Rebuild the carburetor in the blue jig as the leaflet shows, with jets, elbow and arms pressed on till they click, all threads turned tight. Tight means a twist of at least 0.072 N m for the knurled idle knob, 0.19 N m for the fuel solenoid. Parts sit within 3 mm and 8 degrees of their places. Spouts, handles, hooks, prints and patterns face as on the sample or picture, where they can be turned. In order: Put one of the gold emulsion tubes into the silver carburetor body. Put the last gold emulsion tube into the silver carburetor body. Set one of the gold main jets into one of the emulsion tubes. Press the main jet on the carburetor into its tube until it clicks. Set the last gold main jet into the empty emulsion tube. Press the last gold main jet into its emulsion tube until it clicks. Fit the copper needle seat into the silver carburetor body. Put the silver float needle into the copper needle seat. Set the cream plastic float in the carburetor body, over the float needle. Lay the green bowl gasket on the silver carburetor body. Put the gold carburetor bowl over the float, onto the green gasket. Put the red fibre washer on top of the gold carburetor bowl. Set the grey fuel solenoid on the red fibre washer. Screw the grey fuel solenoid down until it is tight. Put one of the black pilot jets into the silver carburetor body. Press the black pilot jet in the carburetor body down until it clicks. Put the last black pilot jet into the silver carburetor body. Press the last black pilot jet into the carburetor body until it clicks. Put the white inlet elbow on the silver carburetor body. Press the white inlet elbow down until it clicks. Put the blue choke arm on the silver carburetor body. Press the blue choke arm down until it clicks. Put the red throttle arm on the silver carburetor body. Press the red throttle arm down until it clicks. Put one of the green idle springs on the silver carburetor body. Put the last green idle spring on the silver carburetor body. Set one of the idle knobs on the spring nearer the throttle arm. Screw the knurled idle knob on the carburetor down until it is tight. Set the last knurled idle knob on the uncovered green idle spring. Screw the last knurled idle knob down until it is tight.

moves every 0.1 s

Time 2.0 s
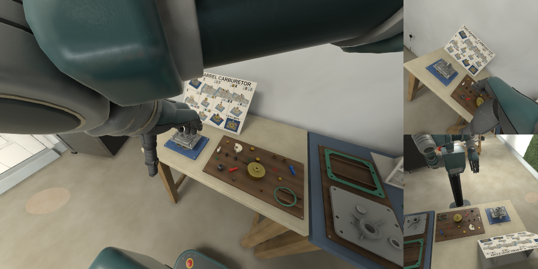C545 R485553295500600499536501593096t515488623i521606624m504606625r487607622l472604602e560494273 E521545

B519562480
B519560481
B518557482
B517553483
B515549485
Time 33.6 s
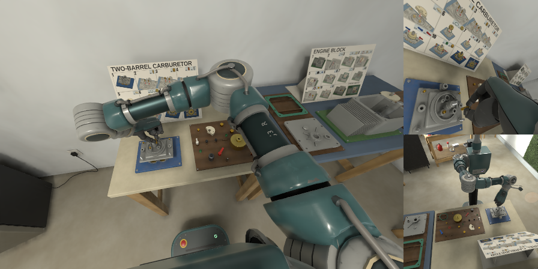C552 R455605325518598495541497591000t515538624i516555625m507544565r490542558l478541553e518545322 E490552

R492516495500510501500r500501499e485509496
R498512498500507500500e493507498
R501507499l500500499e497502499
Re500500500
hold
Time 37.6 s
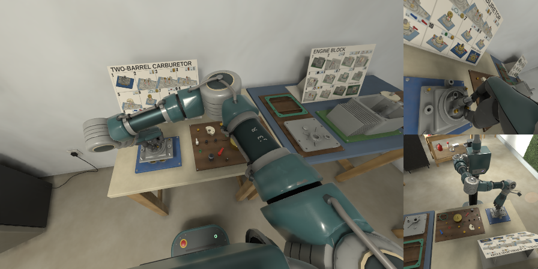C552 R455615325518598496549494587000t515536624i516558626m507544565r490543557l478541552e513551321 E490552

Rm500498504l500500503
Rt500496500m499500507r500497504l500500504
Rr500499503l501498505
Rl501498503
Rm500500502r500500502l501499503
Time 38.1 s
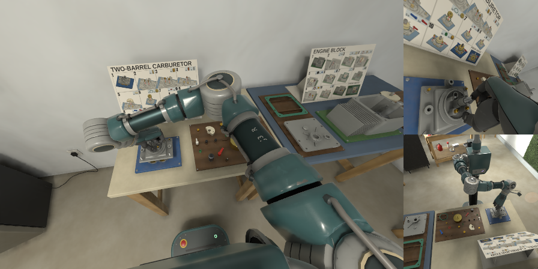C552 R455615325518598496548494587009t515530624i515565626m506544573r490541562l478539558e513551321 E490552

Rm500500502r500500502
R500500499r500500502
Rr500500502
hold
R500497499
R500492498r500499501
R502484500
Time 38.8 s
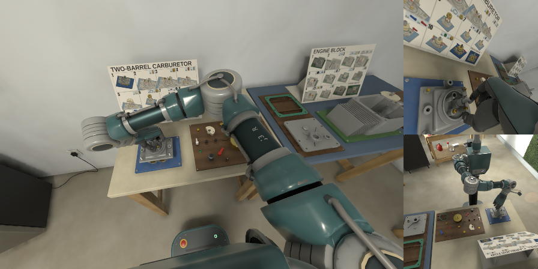C552 R456613325518598496548494587009t515530624i515565626m506544574r490540566l479539559e513550321 E490552

R506476504e508485502
R515478513500500501500e517480504
R527490525e531474506
R536504533499500501500e536473505
R538514535e535483504
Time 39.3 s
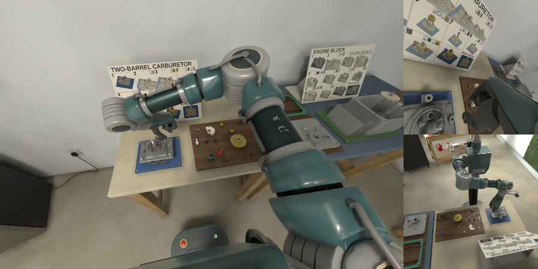C552 R468608337517598495549496587009t515530624i515565626m506544574r490540566l479539559e525539323 E490552

R537520534500500502500e536500505
R536522534500500502500e536509505
R537522534e535510503
R536521534500500501500e533509501
R533520531499500501500e528513501
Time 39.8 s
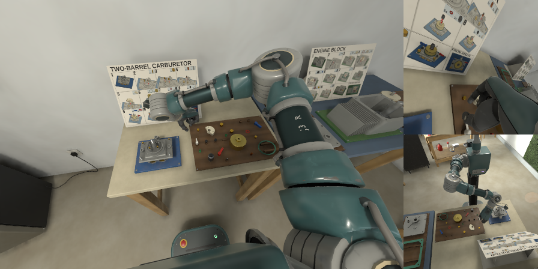C552 R487620355514599494549498587009t515530624i515565626m506544574r490540566l479539559e543541325 E490552

R528519526499500501500e526516500
R521517519500500501500
R512514512
R505509505
R501506501
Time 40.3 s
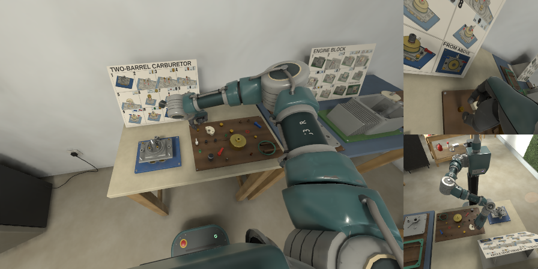C552 R495628363513599493549500587009t515530624i515565626m506544574r490540566l479539559e551547325 E490552

hold
R500500499500500501500
hold
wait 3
R499499499
R498498499
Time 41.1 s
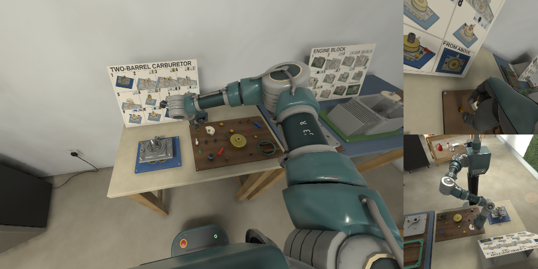C552 R495628363512599493549500587009t515530624i515565626m506544574r490540566l479539559e552548325 E490552

hold
hold
hold
R500506498
R501512498
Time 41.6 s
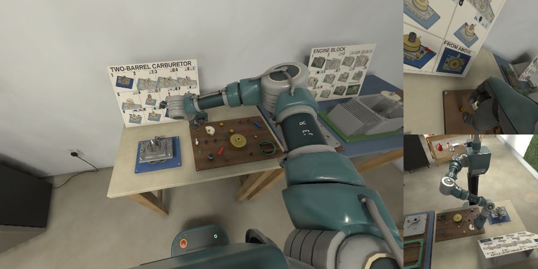C552 R495630363512599493549500587009t515530624i515565626m506544574r490540566l479539559e552548325 E490552

R501514498
R500512498
R499508498
R499503499
hold
R499500499
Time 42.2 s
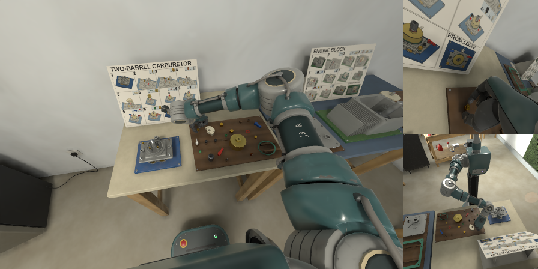C552 R495634363512599493549500587009t515530624i515565626m506544574r490540566l479539559e551551325 E490552

hold
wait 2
Rt500505500i500494500
hold
Ri500493500
Rt500504500i501493500
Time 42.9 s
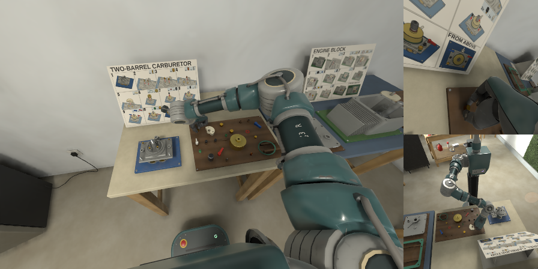C552 R495634363512599493549500587002t515534624i516559626m506544574r490540566l479539559e551552325 E490552

Rt500501500i501496500
Rt500504499i501494498m500500499
Rt501508497i501493496m500500497r500500497l500500497
Ri501494497
Rt501510498i501492498m500500497r500500497l501500497
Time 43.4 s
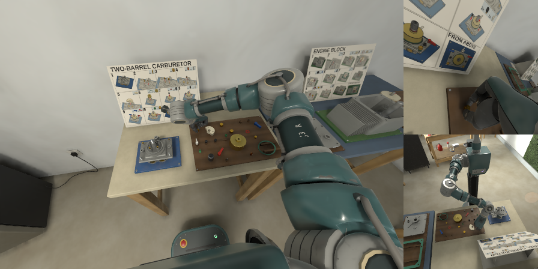C552 R495634363512599493549500587000t515535624i516557625m506544572r490540563l478540557e551552325 E490552

Rm500500497r500500497l501501498
Rt500508498i501490497m500500497l501501498
Rm500500497r500500497l500500498
Rm500500497r500501497l500500498
R499496498
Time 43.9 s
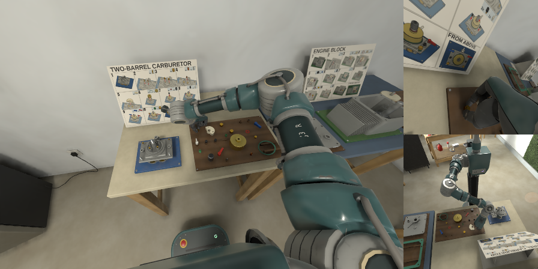C552 R495634363512599493549500587001t515534625i516556626m506544567r490540559l479540554e551552325 E490552

R498489497t501509498i501492498m500500497l500501498
R493482493
R485476486r500501499e493485500
R477472478501500499500
R469470471
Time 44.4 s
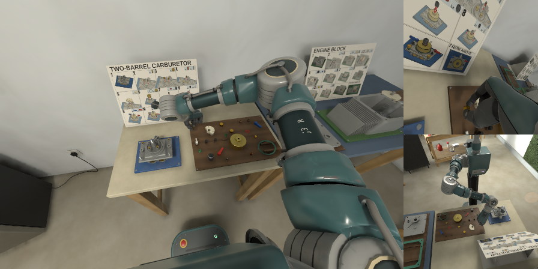C552 R488622356512599494549499587000t515535625i516557626m506544565r490541558l478541552e548545325 E490552

R465469467
R464469466
R464469466500500500500e470486498
R464469466e467483496
R464469466e465474492
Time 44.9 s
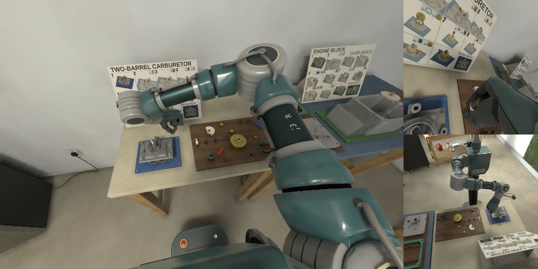C552 R470606338512599495549499587000t515535625i516557626m506544565r490541558l478541552e533538324 E490552

R464470466e462468487
R465477467501500500500e465483489
R467491469e466506493
R476509478e476524499
R489525490e489537504
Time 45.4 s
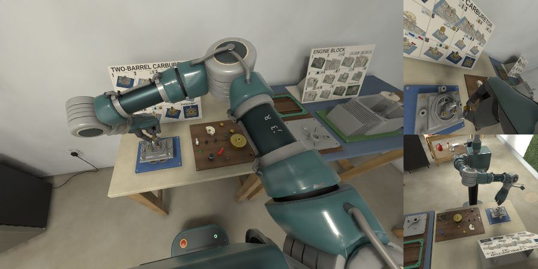C552 R455600325513599496548498587000t515535625i516557626m506544565r490541558l478541552e516535320 E490552

R499529497e497536505
R501523499
R501513499501500500500
R501506499
R501502499
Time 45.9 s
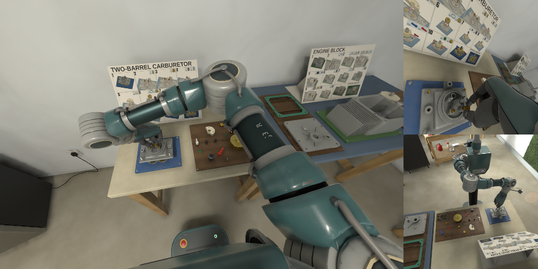C552 R455611324513599496549497587000t515535625i516557626m506544565r490541558l478541552e514545321 E490552

hold
hold
R500500499
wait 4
R501501500e502505501
R503502501e504510502
